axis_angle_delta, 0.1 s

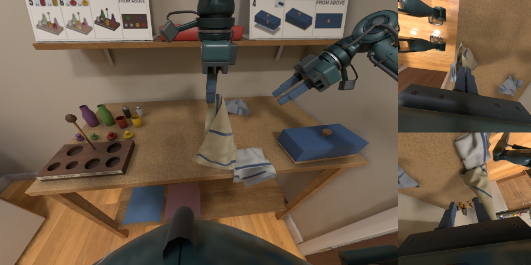R 470 -296 288, 12 63 -76, -98 19 -1, 40. L 417 -67 324, 0 0 -100, 100 -9 1, 2. Base. Head -6 41. Camera 113 -8 477, 75 -7 -66, -10 -100 0

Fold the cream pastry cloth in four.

right position: 0.0 0.0 0.0; rotation: 0.54 -0.70 -0.47 0.1
left position: -1.2 1.1 -0.1; rotation: 0.00 0.00 -1.00 4.0; gripper: 0.0
base: 0.0 0.0 0.0
head: 0.2 0.0
